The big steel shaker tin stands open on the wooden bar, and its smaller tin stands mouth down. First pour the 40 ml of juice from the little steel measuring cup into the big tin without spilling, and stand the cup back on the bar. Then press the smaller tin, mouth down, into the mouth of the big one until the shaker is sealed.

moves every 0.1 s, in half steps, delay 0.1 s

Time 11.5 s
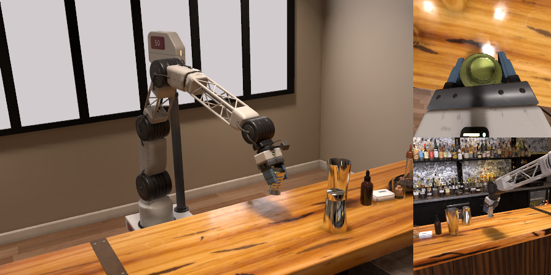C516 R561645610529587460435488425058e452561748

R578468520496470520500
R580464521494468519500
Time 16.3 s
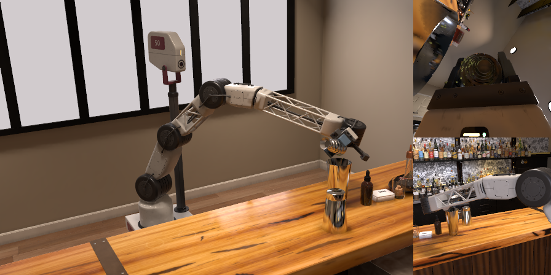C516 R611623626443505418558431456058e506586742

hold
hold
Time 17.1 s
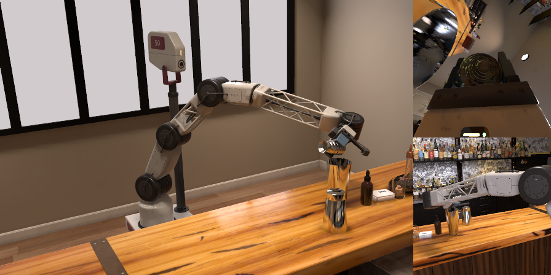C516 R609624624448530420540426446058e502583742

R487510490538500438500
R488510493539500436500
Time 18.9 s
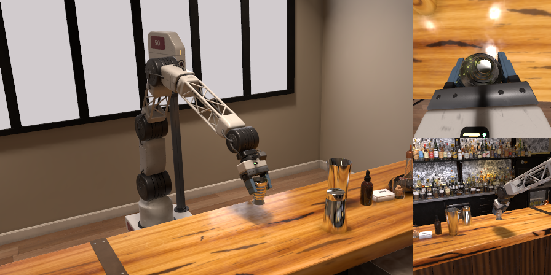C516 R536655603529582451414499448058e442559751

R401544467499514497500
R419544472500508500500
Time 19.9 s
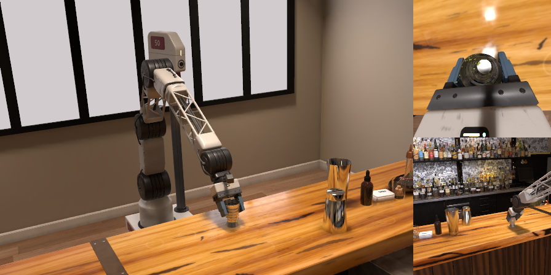C516 R515670596526582449411500454058e438560747

R500502500
hold
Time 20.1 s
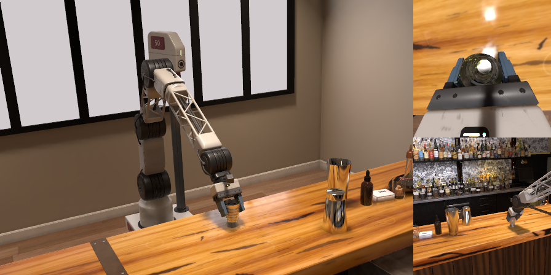C516 R516670596526582449411500454072e439560747

R500500500
hold
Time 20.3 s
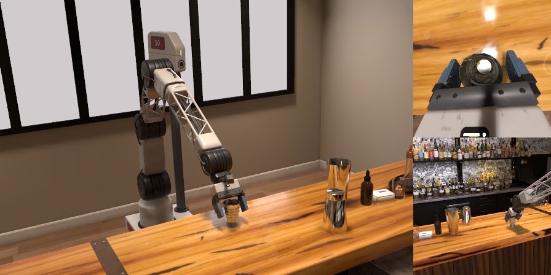C516 R515670596526582449411500454094e439560747

hold
hold
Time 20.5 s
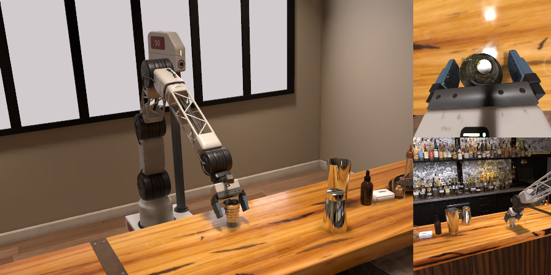C516 R516670596527582449411500454094e439560747

R497488507
R493470517
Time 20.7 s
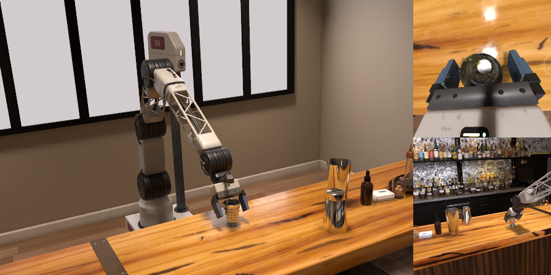C516 R515669597526582449411500454094e438560748

R493440529
R502416538
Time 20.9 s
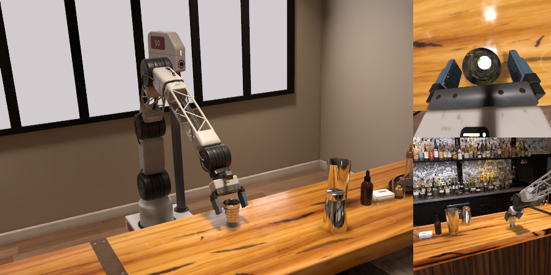C516 R514664600527582449411500454094e436558752

R532402528500494500500
R565402511500490500500
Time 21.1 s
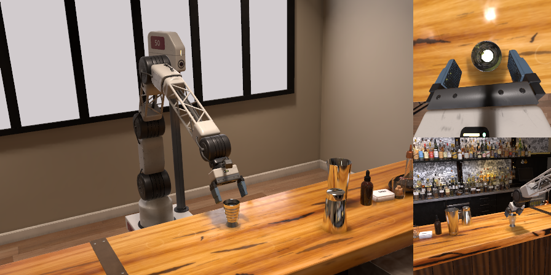C516 R517653603527582449412500453094e434556758

R592420496500488500500
R608436487498488499500
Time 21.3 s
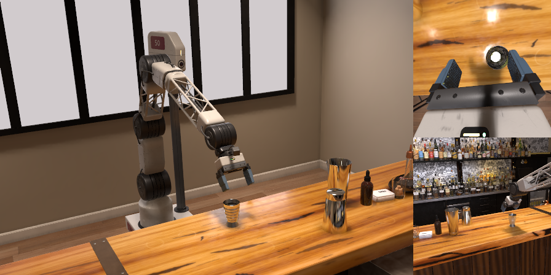C516 R527644603529582450414500449094e436556757

R619462483498488499500
R625480483499488497500
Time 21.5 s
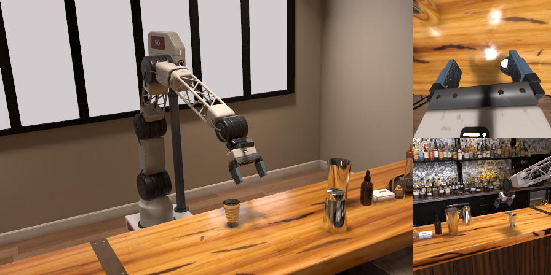C516 R539639601532581451416500446094e441558752

R628494482497488497500
R629502480497488497500
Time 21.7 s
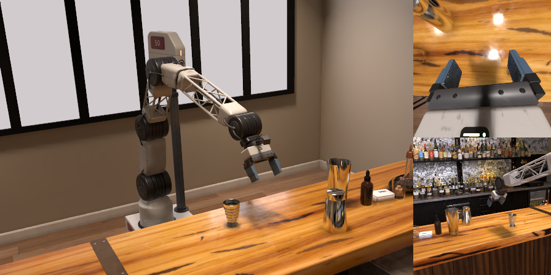C516 R553638599534581452419500442094e448560747

R628510476496488499500
R626514475496488499500
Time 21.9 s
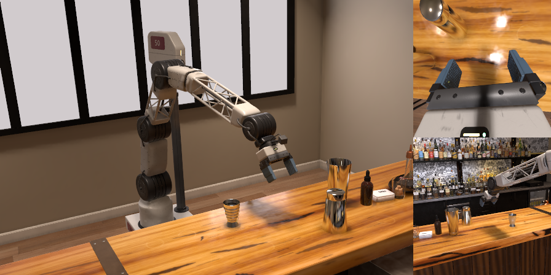C516 R567639597537580453421500438094e455564741

R619514477499490497500
R608514479499492497500
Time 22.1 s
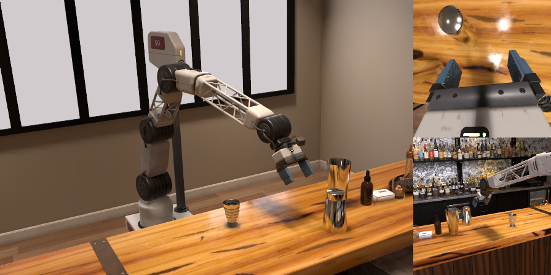C516 R580640594539580454424500436094e463568735

R587512483
R562510486498498499500
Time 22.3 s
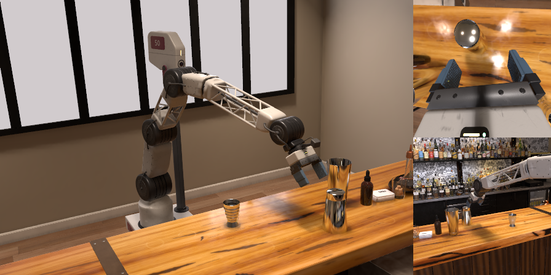C516 R590642592540579454425500434094e469572731

R540506490
R526504493
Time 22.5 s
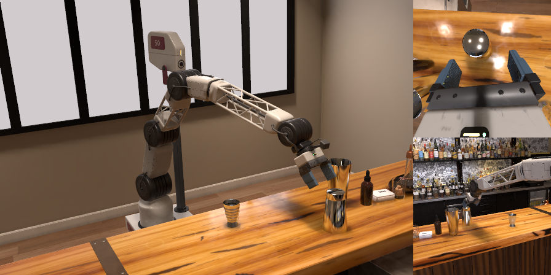C516 R595642591540579454425500434094e472574729

R514502497
hold
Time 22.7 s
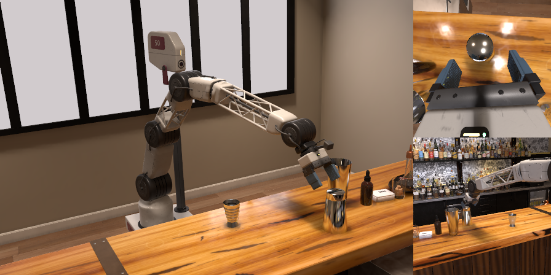C516 R597643591540579454425500434094e474574728

hold
hold
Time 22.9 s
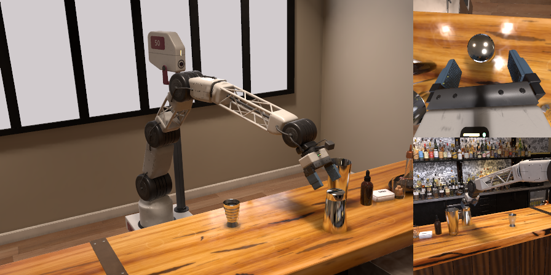C516 R597643591540579454425500434094e474574728

R501500498
hold
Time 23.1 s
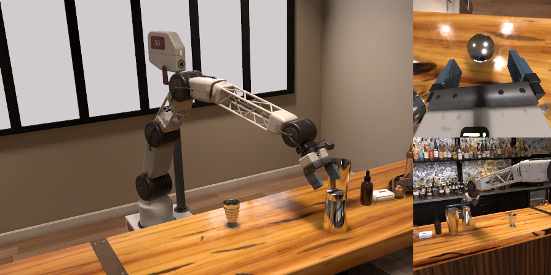C516 R597643590540579454425500434094e474574728

R500500500
hold
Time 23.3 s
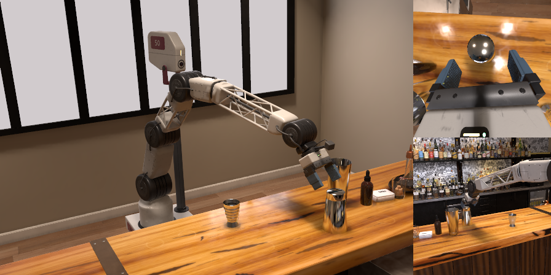C516 R597643590540579454425500434094e474575728

R500502500
R506510496
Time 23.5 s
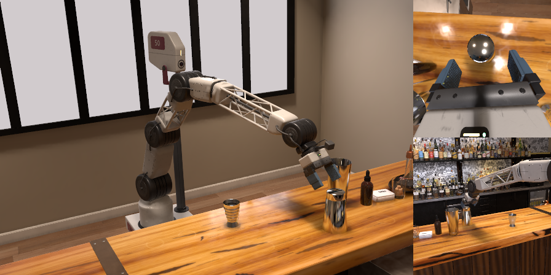C516 R597643590540579454425500434094e474575728

R513522488
R522542478
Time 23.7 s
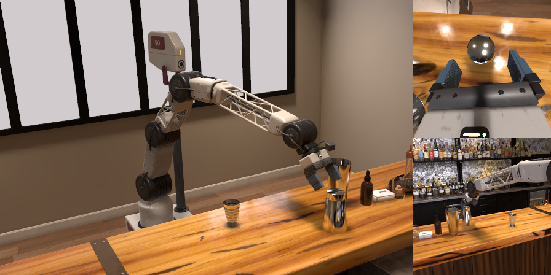C516 R598645589540579454425500434094e475576727

R526554472
R526554472
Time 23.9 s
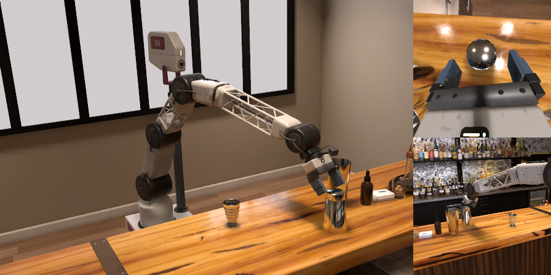C516 R601651586540579454425500434094e478579723

R522540477
R515530484
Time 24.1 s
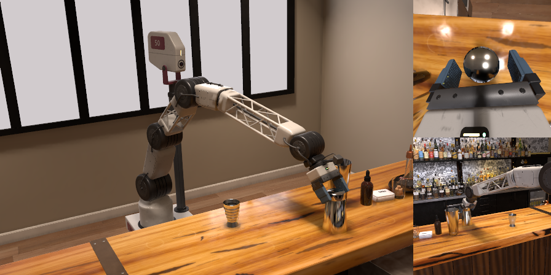C516 R603655584540579454425500434094e481582720

R508516490
R504504495
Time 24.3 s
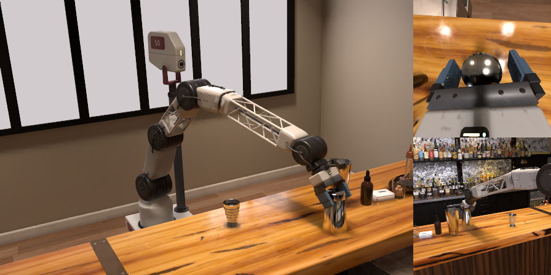C516 R604657583540579454425500434094e482583719

hold
hold
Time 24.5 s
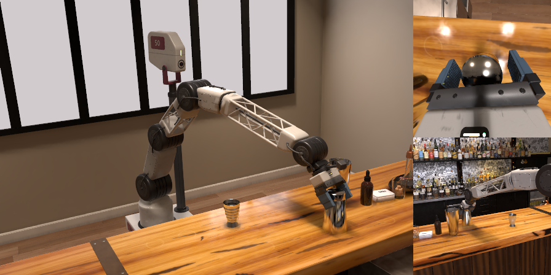C516 R604657582540579454425500434094e482583719

R500500500500500500460
R500500500500500500460
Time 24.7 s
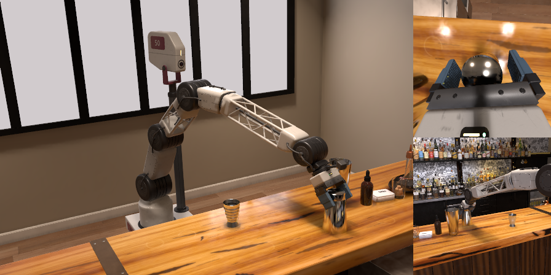C516 R604657582540579454425500434094e482583719

R500500500500500500460
hold
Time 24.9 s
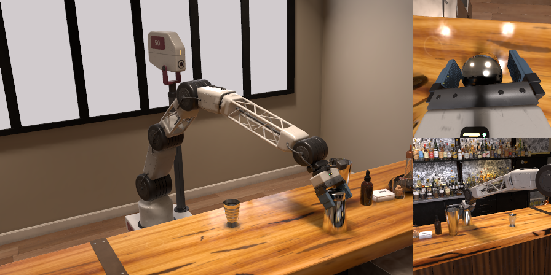C516 R604657582540579454425500434090e482583719

R500500500500500500460
R500500500500500500460
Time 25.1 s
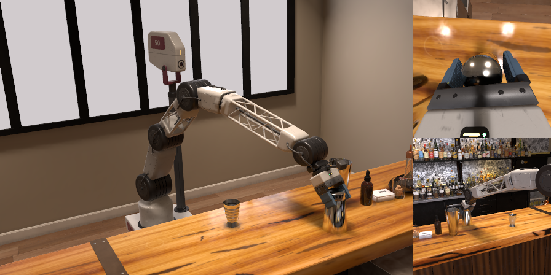C516 R604657582540579454425500434067e482583719

R500500500500500500490
R500500500500500500490
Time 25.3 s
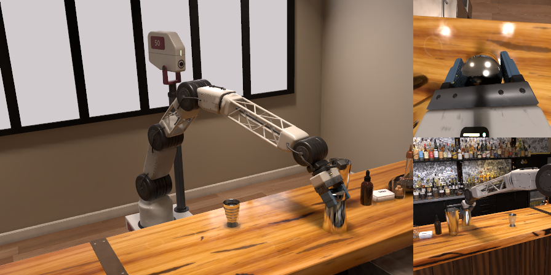C516 R604657582540579454425500434067e482583719

R500500500500500500490
hold
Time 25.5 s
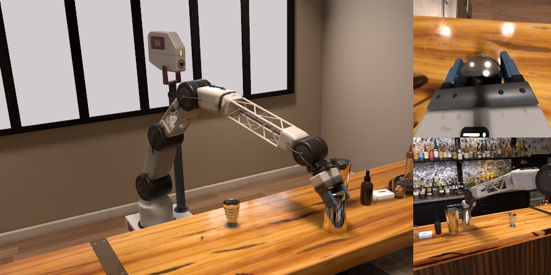C516 R604657582540579454425500434067e482583719

hold
hold
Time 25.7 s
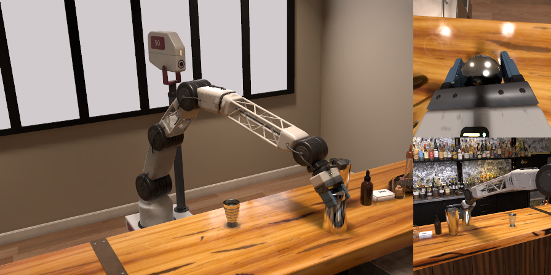C516 R604657582540579454425500434067e482583719

hold
hold
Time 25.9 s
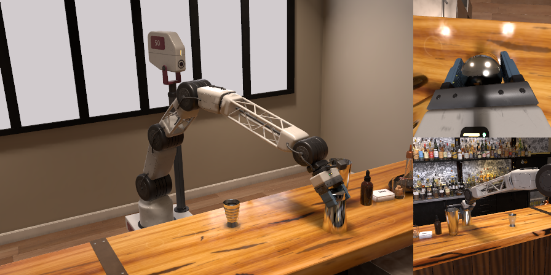C516 R604657582540579454425500434067e482583719

R500488500
R499470502
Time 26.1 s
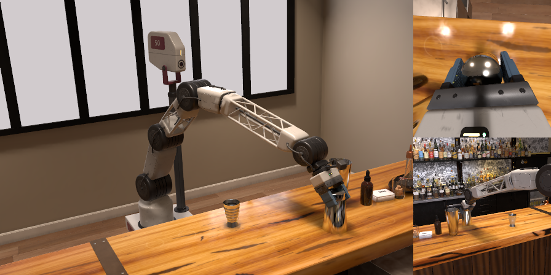C516 R604657582540579454425500434067e482583719

R501440507
R505416515
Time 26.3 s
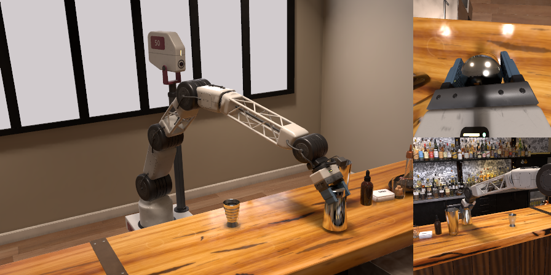C516 R605651583540579454425500434067e481582720

R509394527
R511384537
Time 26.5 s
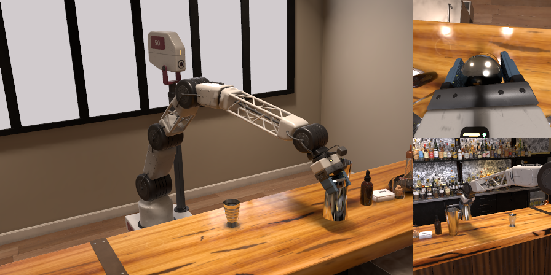C516 R605640586540579454425500434067e480580723

R516382547
R519388555
